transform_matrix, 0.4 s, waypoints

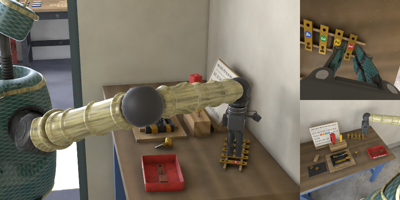R 689 -541 66, 1 0 -100, -73 -69 -1, 32. Base. Camera -382 -1690 852, 49 79 -36, 85 -53 0
matrix: 0.687 -0.727 0.007 0.689 -0.727 -0.687 0.003 -0.541 0.003 -0.007 -1.000 0.066; gripper: 0.032
base: 0.000 0.000 0.000

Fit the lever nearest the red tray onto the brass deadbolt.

matrix: 0.686 -0.728 0.008 0.687 -0.728 -0.686 0.002 -0.540 0.004 -0.007 -1.000 0.027
